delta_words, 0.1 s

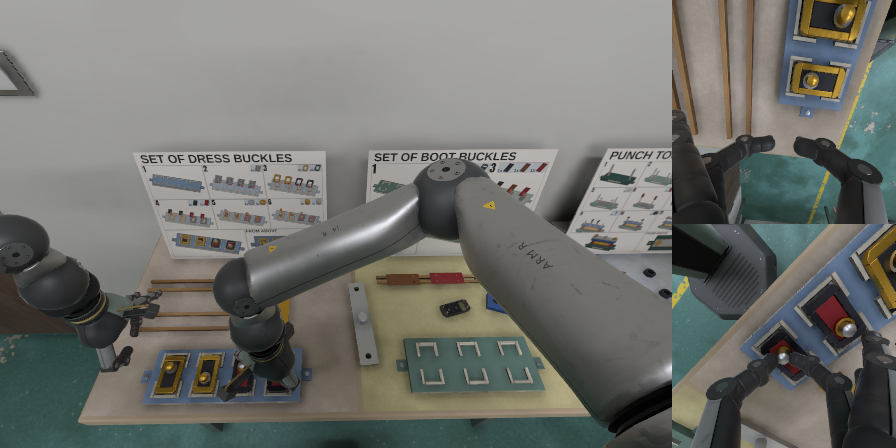R -115 673 196, -1 100 0, -79 -1 61, 11, tips 0 -16 145, 23 89 140, 0 13 147, -23 89 140. L -400 633 241, 0 100 1, 7 1 -100, 18, tips 0 19 129, 23 -103 129, 0 -17 131, -23 -101 131. Base. Head -3 49. Camera 717, 0 75 66, 100 0 0

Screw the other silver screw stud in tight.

R right 0 cw 5 close 11t500504499i500501499m500494498r500501499 L right 0 tipaway 0 close 1t500500500i500500500m500500500r500498498 B500500500
